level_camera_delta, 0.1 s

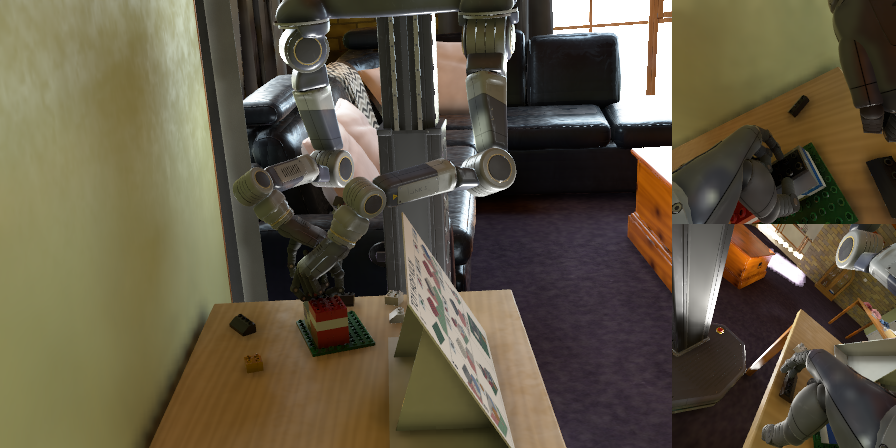R -104 713 1776, 0 100 0, 100 0 -9, 77, tips 15 0 124, 24 92 125, 6 93 125, -10 40 66, -22 39 59. L -86 711 1608, 5 100 5, 96 -6 26, 16, tips 18 -25 107, 18 -67 109, 6 -45 63, -10 -43 56, -22 -42 50. Base. Camera 777, -2 32 95, 100 8 0

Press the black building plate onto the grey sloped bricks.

R500500500500500500501t500499500i500501500m500501500r500500500l500500500 L501500501500500500485t500493497i501509496m500501500r500501500l500500500 B500500500
